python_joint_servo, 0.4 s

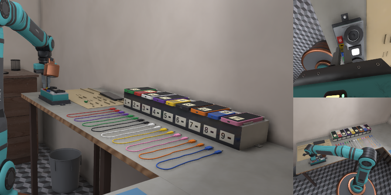R joints -73 -1 109 -1 69 141, 238 555 77, 3 4 -100, 93 37 4, 11. Camera 289 -1099 360, 29 94 -20, 96 -29 5
arm.servo_j([-1.267, -0.016, 1.908, -0.016, 1.204, 2.469])
arm.gripper.move(0.011)

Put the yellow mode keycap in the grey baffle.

arm.servo_j([-1.278, -0.037, 1.948, -0.048, 1.117, 2.493])
arm.gripper.move(0.000)
